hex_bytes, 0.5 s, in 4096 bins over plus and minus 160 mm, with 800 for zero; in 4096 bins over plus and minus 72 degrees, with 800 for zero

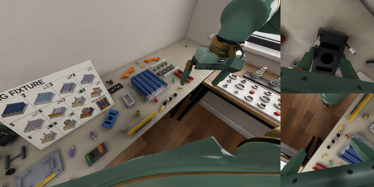R 221 253 247, 0 100 0, -100 0 4, 110. L -718 511 121, 1 100 0, 43 0 90, 56. Base. Camera 550, 0 80 61, 100 0 0

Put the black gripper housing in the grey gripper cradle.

8008008008008008000005257ED30C80280272595C800800800
